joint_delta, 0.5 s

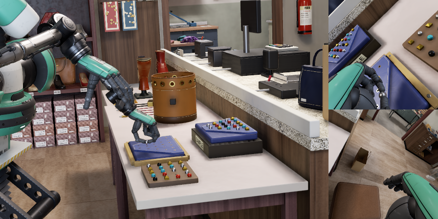R joints 119 58 -85 134 -101 90 -104, 409 -126 329, 0 0 -100, 100 0 0, 96, tips 15 -12 123, 21 106 124, 4 106 125, -13 107 122, -28 104 102. L joints 10 116 -47 120 30 -16 85, 385 460 62, 0 -2 -100, -99 -16 1, 3, tips 18 -33 107, 19 -58 108, 6 -45 62, -10 -42 56, -22 -42 51. Torso joints 238. Camera 790 -1491 590, -16 97 -20, 99 16 -6

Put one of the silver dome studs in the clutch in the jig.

R500500500500500500500500 L627524309444455566545497t500494497i501507497m500500500r500500500l501500500
